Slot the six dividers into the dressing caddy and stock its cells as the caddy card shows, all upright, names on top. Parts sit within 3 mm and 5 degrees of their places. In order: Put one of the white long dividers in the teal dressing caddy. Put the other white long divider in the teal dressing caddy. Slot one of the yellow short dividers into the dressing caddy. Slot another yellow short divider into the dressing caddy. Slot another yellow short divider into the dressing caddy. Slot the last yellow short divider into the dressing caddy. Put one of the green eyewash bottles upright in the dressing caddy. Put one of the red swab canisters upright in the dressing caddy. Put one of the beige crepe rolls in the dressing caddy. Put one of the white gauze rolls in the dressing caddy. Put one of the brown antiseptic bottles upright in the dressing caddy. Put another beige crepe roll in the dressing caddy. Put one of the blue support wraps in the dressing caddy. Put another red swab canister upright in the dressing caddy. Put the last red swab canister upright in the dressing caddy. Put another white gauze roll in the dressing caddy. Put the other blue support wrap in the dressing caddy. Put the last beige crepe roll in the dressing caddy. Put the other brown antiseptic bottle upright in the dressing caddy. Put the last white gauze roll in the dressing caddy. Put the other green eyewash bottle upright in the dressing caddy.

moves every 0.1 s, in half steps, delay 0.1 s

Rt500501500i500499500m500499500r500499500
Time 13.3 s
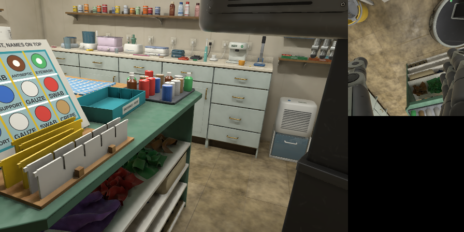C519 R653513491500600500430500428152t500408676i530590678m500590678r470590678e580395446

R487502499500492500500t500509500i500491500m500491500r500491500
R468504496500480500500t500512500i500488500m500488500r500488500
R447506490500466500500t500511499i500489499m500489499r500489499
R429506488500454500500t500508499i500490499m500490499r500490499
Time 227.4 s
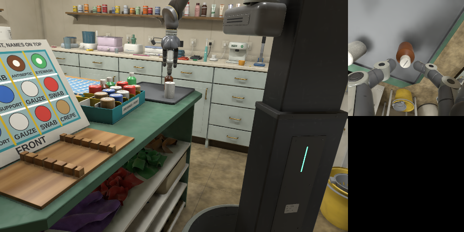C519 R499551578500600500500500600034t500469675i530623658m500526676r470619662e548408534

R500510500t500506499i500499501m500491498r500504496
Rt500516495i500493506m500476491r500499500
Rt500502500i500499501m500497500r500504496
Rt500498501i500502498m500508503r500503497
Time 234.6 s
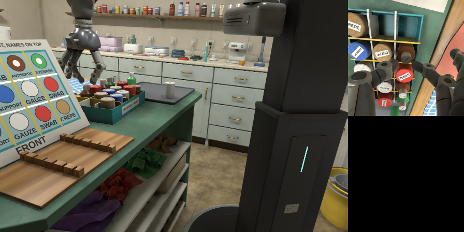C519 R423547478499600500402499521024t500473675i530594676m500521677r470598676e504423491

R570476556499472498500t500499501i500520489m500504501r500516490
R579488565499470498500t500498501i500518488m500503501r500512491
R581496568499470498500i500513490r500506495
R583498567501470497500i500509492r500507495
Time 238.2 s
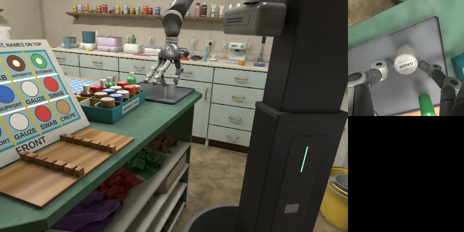C519 R500559540500600500429500429049t500463676i530624657m500535678r470622660e553406536

Rt500505500m500495500
Rt500505499m500492498
Rt500516495i500495504m500475492r500499500
Rt500526491i500493506m500461484r500496503
Rt500527491i500493506m500461484r500493506
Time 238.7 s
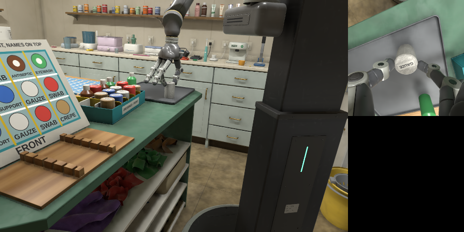C519 R500559540500600500429500429043t500466676i530622659m500532678r470619662e553406536

Ri500492506m500461484r500494504
R500496500t500525492i500492506m500462485r500496503
R500478500500498500500t500524492i500492506m500463486r500496503
R498458497500494500500i500492505m500464486r500494504
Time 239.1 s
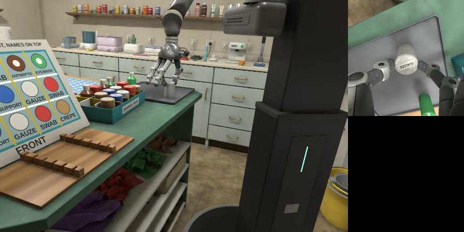C519 R500558540500600500429500429042t500467675i530613666m500532678r470611668e553406536

R491442487500486500500t500523493i500492505m500465487r500497502
R480436475500478500500
R463440453500472500500i500493504r500499500
R447448434500468500500t500522493
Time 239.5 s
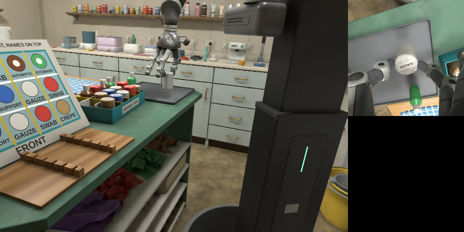C519 R497545536500600501439500421042t500467675i530605672m500532678r470608671e557398532

R438462424500466500500m500466487r500498501
R435476421499466498500i500497501r500495503
R435484421499466498500i500497501r500494503e457510484
R434488419500468500500e454514483
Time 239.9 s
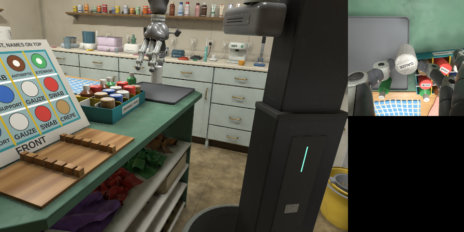C519 R483537519500600500463500407042t500467675i530599675m500532678r470604672e551395526

R433488417498468501500i500496501
R433488417498466501500i500497501r500497501
R434488419500466500500r500496502
R436490418500468500500
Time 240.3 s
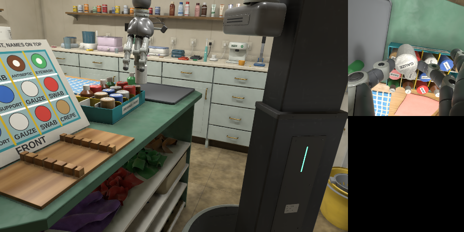C519 R468535501500600500488500401042t500467675i530595676m500532678r470598675e540399521

R433488417499468503500
R434488419499466503500
R434490419501466502500
R433490417500468500500
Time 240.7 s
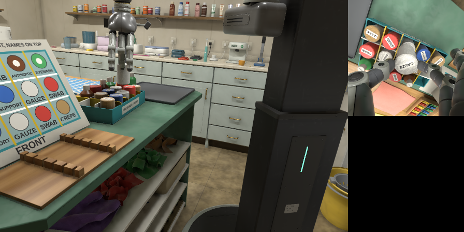C519 R453532482500600500514500401042t500467675i530595676m500532678r470596676e528403514

R434494419500468500500
R437500422499468503500
R446510433499472503500
R457520445501476502500
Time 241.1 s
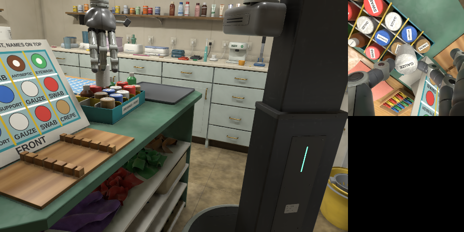C519 R438532465500600500538500407042t500467675i530595676m500532678r470596676e516410503

R472530463500480500500
R484532480498486501500
R494518495499492503500
R500504500
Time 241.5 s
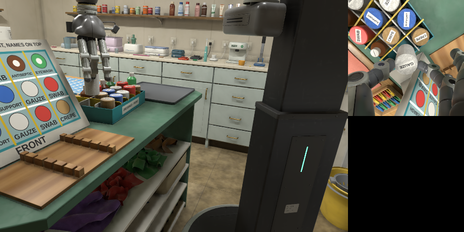C519 R433538457500600500550500413042t500467675i530595676m500532678r470596676e508418497

hold
hold
R501514502
R499532503e491524504
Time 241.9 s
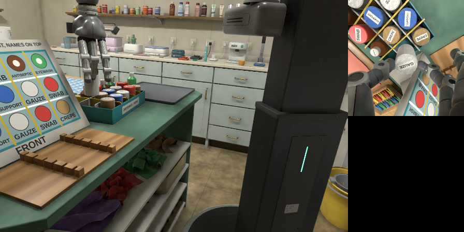C519 R433538457499600500551500414042t500467675i530595676m500532678r470596676e508418497

R500548500e486536505
R500556500
R500558500
R500554500500500500500
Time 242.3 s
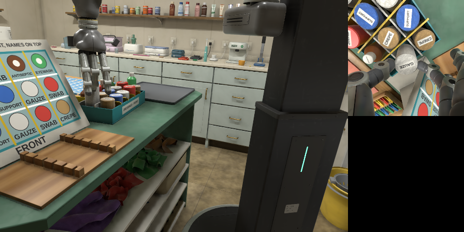C519 R433550458500600500550500414042t500467675i530595676m500532678r470596676e506425498

R502542499
R500528500
R501514502
hold
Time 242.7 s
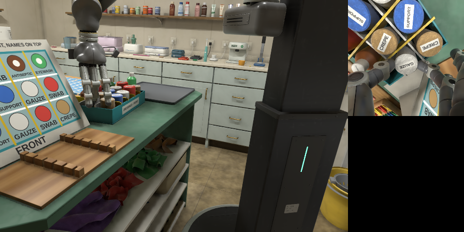C519 R433558458500600500550500414042t500467675i530595676m500532678r470596676e503431497

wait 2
Rt500511497m500482495
Rt500499500m500499500
Rt500498500m500501500
Rt500497500m500502500
Rt500497500m500503500
Rt500496500i500509496m500504500r500508496
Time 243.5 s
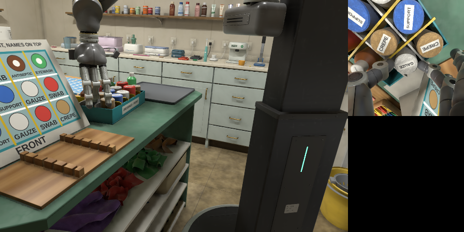C519 R433558458500600500550500414046t500464676i530595676m500534678r470596676e503431497

Rt500496500i500519490m500504500r500517490
Ri500520489r500517490
Ri500516489r500516489
Ri500511491r500514489
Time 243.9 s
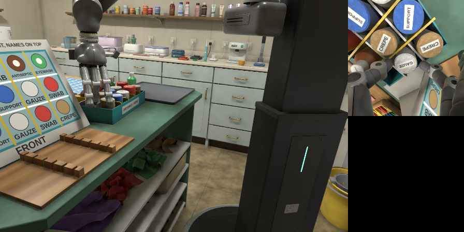C519 R433558458500600500550500414054t500460676i530611668m500538678r470609669e503431497

R500488500i500505495r500511491
R500468500500502500500i500505496r500508494
R502452513500504500500
R506446537500508500500
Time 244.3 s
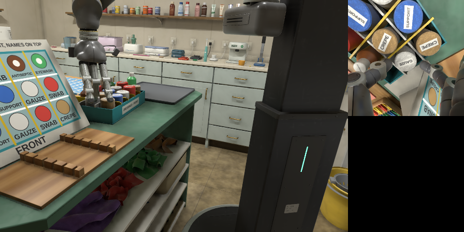C519 R433555458500600500550500413055t500460676i530616665m500538678r470623658e504429497

R513452564500512500500i500505496
R517464588499514498500i500505496
R518478600499514498500i500505496e538484554
R518488604500514500500i500503497e538490554
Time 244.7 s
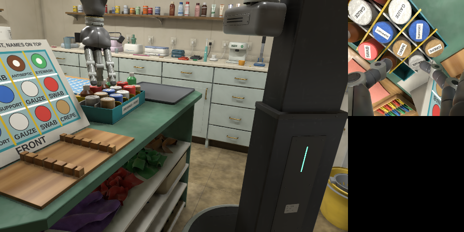C519 R435545471499600500543500410056t500460676i530621660m500539678r470625657e511421505

R519494606500514500500e537492550
R521496605502516499500i500502498e535496547
R519498606502516499500e534498542
R519498606499514498500
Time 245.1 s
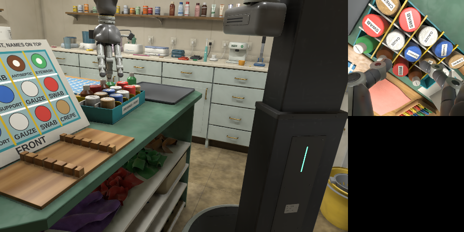C519 R439543494499600500532500405056t500460676i530624658m500539678r470625657e519419516

R521496607500514500500
R521496607500516500500
R518496607500516500500
R518498607502516499500
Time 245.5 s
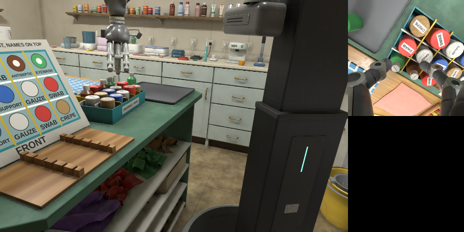C519 R444542518500600499521500402056t500460676i530625657m500539678r470625657e527419525

R520498603502514499500
R520498603500514500500
R518500597500514500500e523524530
R516504586500512500500
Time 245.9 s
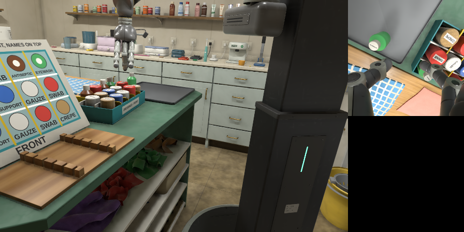C519 R448542542500600499509499400056t500460676i530625657m500539678r470625657e532422531

R513508569503510501500
R508512550503508501500
R505510528
R502504513500502500500
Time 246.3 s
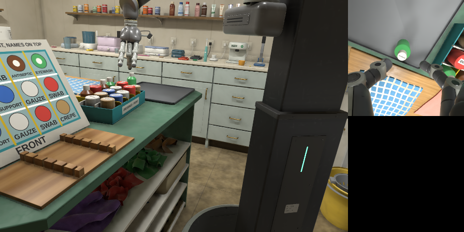C519 R451543558500600500501500400056t500460676i530625657m500539678r470625657e535427536

hold
hold
hold
R501512497t500508500m500492500
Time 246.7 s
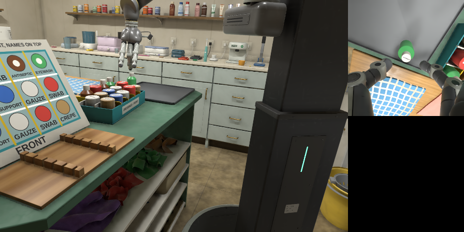C519 R451544559500600499500499400056t500460676i530625657m500539678r470625657e535428536

R501524497t500512500m500488500
R500532500t500502500m500496500
R498532501t500512497i500495504m500483495r500497502
R500528500t500504500i500501500m500496500r500500499
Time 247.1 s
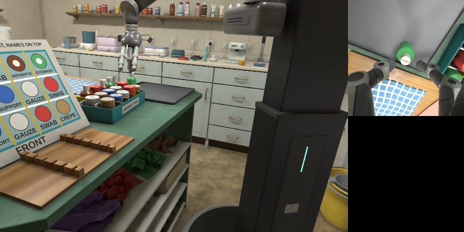C519 R451549559500600500500500400039t500467676i530625657m500530678r470625657e534431536

R502522499t500511498i500497502m500485496r500499501
R500510500t500500501i500503498m500504502r500503498
R500502500t500505499i500499501m500492498r500499501
Rt500497502i500502498m500507503r500500499
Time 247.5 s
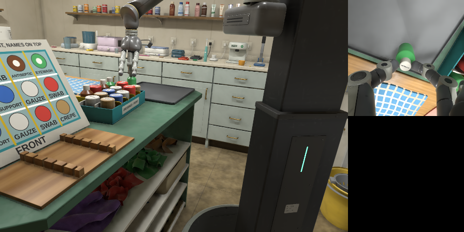C519 R451553559500600500500500400023t500474674i530623658m500520676r470624657e533434536

Rt500498501m500505502r500501499
Rt500501501m500505502
Rt500507500m500501500
Rt500510497i500498502m500483495r500501499
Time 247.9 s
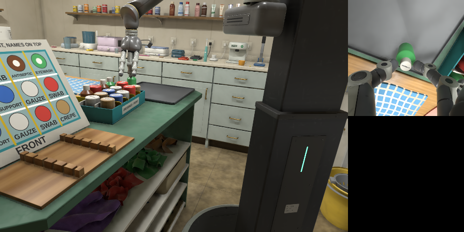C519 R451553559500600500500500400029t500472676i530624657m500525678r470621661e533434537

Rt500502500i500501500m500497500r500502498
Rt500500501m500501501
Rt500510497i500497503m500488496r500501499
Rt500521491i500493506m500471486r500498502
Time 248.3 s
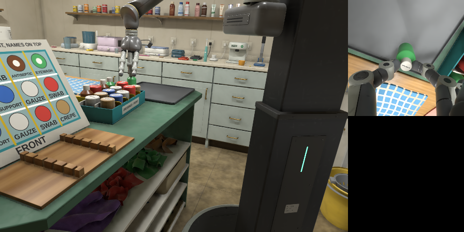C519 R451553559500600500500500400022t500476675i530625656m500522678r470621660e533434537

Rt500528487i500493506m500460478r500494505
Ri500492506r500492506
Rt500526488i500492506m500460479r500491507
R500496500t500524489i500492506m500463481r500493505
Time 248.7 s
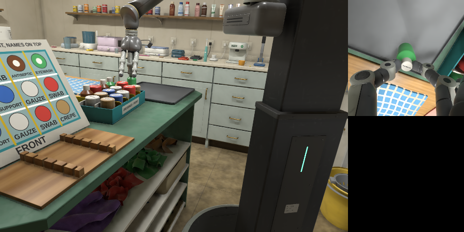C519 R451554559500600500500500400017t500480675i530618663m500520677r470617664e533434537

R500480500t500519493i500492505m500470487r500492505
R499460498500498500500t500513495i500492505m500478491r500493504
R498440494500492500500t500511496i500492505m500482493r500494504
R497430485500488500500t500513495i500492505m500479492r500494503
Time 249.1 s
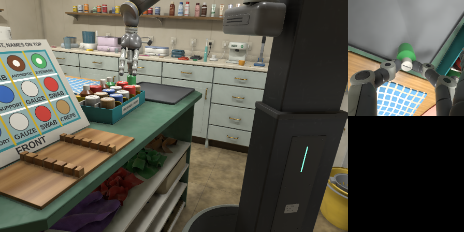C519 R451549559500600500501500400017t500480675i530608669m500521677r470606671e534431536

R491422470500484500500t500516494i500492505m500475490
R485424450500482500500t500519492i500494503m500471487r500499500
R477436431500482500500t500521491i500497501m500467484r500498501e497460478
R473454419499482498500t500524489m500463481r500497501e487472475
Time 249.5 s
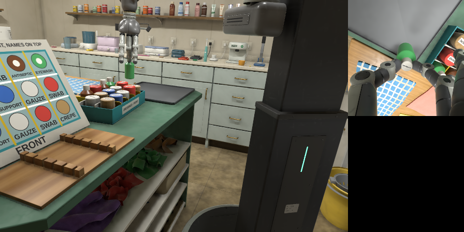C519 R449533552499600500513500401017t500480675i530599675m500521677r470601674e536419533

R470470411499482498500t500526487i500498500m500460478e480480470
R468482405500482500500i500497501r500497501e474486469
R468486405500482500500r500496501
R468490405500482500500t500526488r500497501
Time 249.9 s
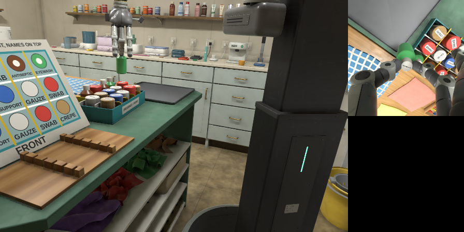C519 R442526533500600500527500404017t500480675i530596675m500520677r470597675e532414527

R468492405500482500500
R470492404499482498500
R470490404499482498500
R468490405498482501500
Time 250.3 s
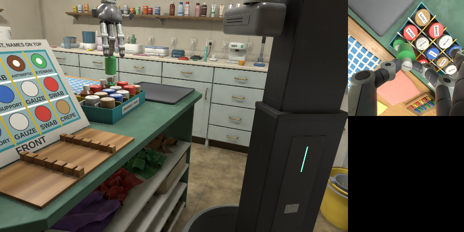C519 R435524511500600500540500408017t500480675i530595676m500520677r470594676e525413518

R468492405498482501500
R468492405500482500500e466510461
R468494405501480502500e464512459
R468498405501480502500e465514453
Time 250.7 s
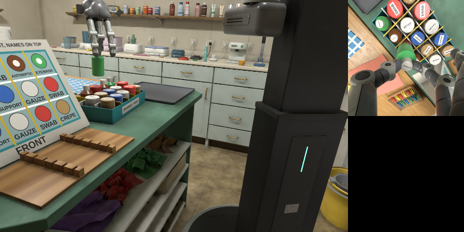C519 R428522490500600500553500415017t500480675i530595676m500520677r470594676e517414509

R470504407498482501500
R473514412498484501500
R478528430500486500500
R484538448501486502500
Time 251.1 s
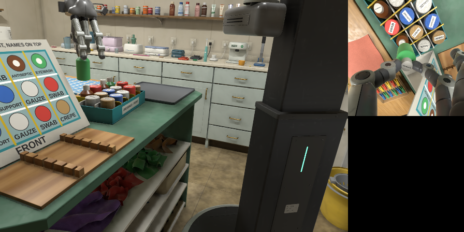C519 R421523469500600500564500424017t500480675i530595676m500520677r470594676e509419498

R490540471499488503500
R496534488498492501500
R501518497
hold
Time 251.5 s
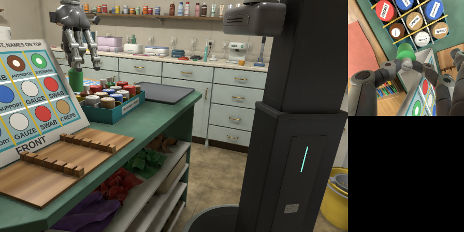C519 R418532461500600500571500429017t500480675i530595676m500520677r470594676e504425494

hold
hold
hold
R500500500
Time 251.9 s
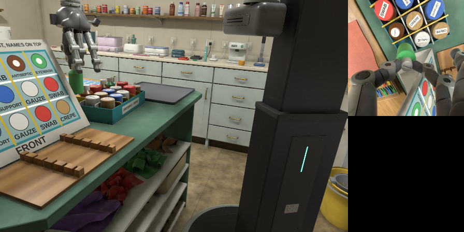C519 R418533461500600499571500430017t500480675i530595676m500520677r470594676e504425494

R500508500
R501522502499500498500
R499538503498500497500
R498552501
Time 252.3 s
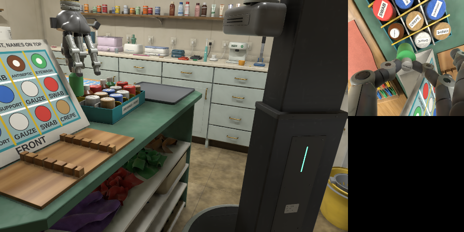C519 R418536461501600499571499430017t500480675i530595676m500520677r470594676e503427494

R500560500
R502558499
R502548499
R500536500
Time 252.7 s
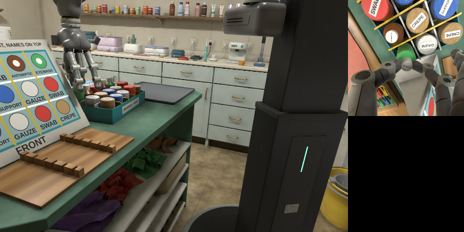C519 R418549461502600498571498430017t500480675i530595676m500520677r470594676e501435493

R500522500
Re499510506
hold
hold
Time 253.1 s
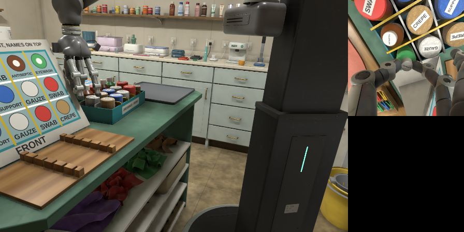C519 R418553461501600498571498430017t500480675i530595676m500520677r470594676e500439493

hold
Rt500513495m500478491
Rt500499500m500499500
Rt500498500m500501500
Rt500498500m500502500
Rt500497500m500503500
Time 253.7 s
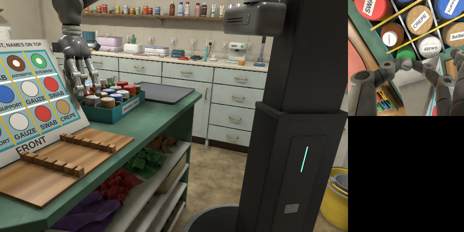C519 R418553461501600498571498430020t500478675i530595676m500522678r470594676e500439493

hold
Rm500502500
Rm500500499
hold
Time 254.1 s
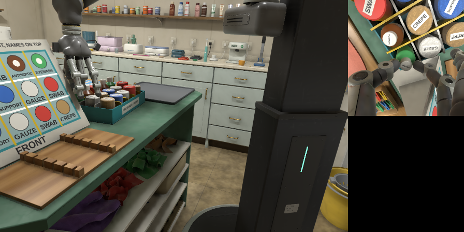C519 R418553461501600498571498430026t500475675i530595676m500525678r470594676e500439493

hold
R501492502
R501474502m500500501
R504456499
R512442499t500499500i500505497m500501501r500506497
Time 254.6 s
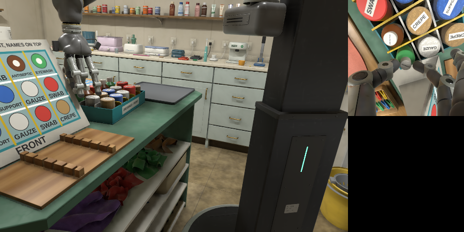C519 R418551462501600498571498430026t500475675i530595676m500524677r470594676e500437493

R527436501t500498500i500516491r500517491
R544432501t500497500i500520488m500502500r500520489
R560436500i500518489r500517490
R570442500i500512491r500514490
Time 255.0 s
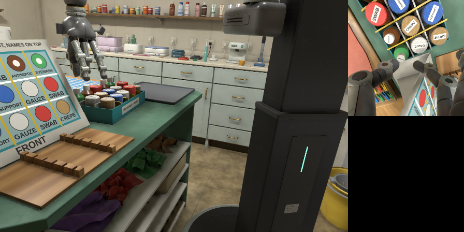C519 R424537461501600499571499430028t500474675i530607669m500525678r470608669e506425497

R576448501i500509493r500511492e548436530
R576452501t500499501i500507494e549442529
R572458499i500506496r500504496e545448523
R562466498i500503498
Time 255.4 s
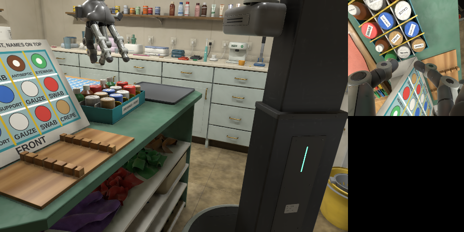C519 R438527461500600499571499430031t500472675i530620660m500526678r470622659e517409504

R550478499i500502499r500503497
R539492500r500503497
R524498500r500503497
R512500499r500503497
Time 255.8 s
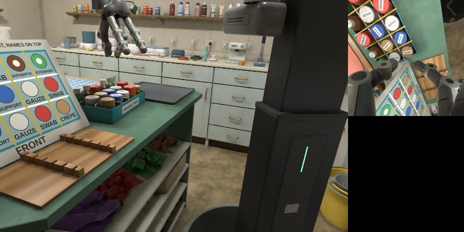C519 R452520461500600499571499430032t500471676i530625657m500526678r470621660e524401507

R503500501r500503497
Rr500503497
hold
Rr500503497
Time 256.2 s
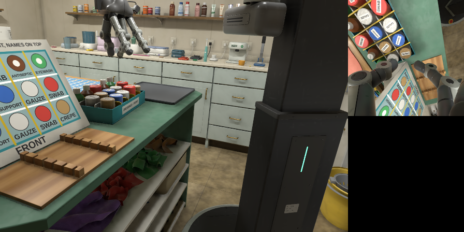C519 R453520461501600498571498430032t500471676i530625657m500526678r470619662e525400507

Rr500507494
Rr500507494
hold
hold
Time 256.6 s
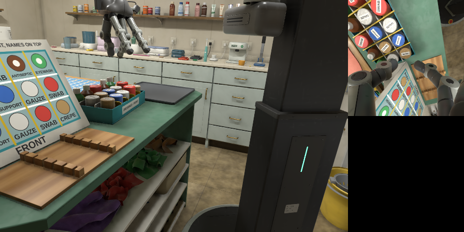C519 R453520461501600498571498430032t500471676i530625657m500526678r470623659e525400507

hold
hold
hold
hold
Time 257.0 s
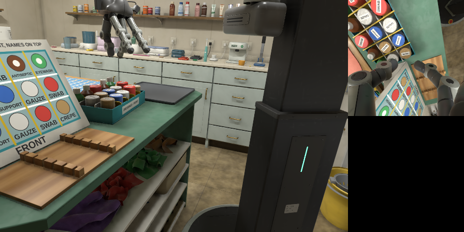C519 R453520461501600498571498430032t500471676i530625657m500526678r470625657e525400507

hold
hold
hold
hold
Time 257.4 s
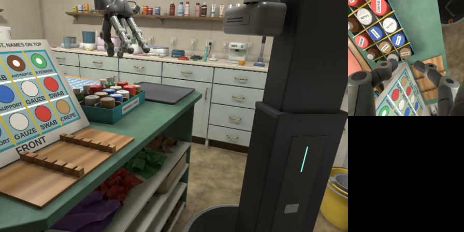C519 R453520461501600498571498430032t500471676i530625657m500526678r470625657e525400507

done
